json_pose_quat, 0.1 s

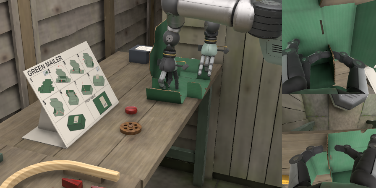R 502 -193 47, -3 8 -100, -35 93 9, 27, tips 0 -23 129, 23 103 129, 0 22 130, -23 101 131. L 558 93 29, -3 19 -98, -15 97 19, 0, tips 0 14 130, 23 -82 143, 0 -4 130, -23 -83 143. Base. Camera -391 1446 702, 58 -72 -39, -78 -63 1
{"right": {"position": [0.502, -0.193, 0.047], "rotation": [0.005, 0.178, -0.983, -0.044], "gripper": 0.027, "thumb": [0.000, -0.023, 0.129], "index": [0.023, 0.103, 0.129], "middle": [0.000, 0.022, 0.130], "ring": [-0.023, 0.101, 0.131]}, "left": {"position": [0.558, 0.093, 0.029], "rotation": [0.008, 0.077, -0.993, -0.094], "gripper": 0.000, "thumb": [0.000, 0.014, 0.130], "index": [0.023, -0.082, 0.143], "middle": [0.000, -0.004, 0.130], "ring": [-0.023, -0.083, 0.143]}, "base": [0.000, 0.000, 0.000]}

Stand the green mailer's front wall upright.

{"right": {"position": [0.504, -0.194, 0.047], "rotation": [0.006, 0.178, -0.983, -0.044], "gripper": 0.021, "thumb": [0.000, -0.021, 0.129], "middle": [0.000, 0.016, 0.130], "ring": [-0.023, 0.102, 0.129]}, "left": {"position": [0.555, 0.096, 0.018], "rotation": [0.009, 0.075, -0.989, -0.124], "thumb": [0.000, 0.004, 0.123], "index": [0.023, -0.077, 0.145], "middle": [0.000, 0.009, 0.123], "ring": [-0.023, -0.080, 0.145]}}
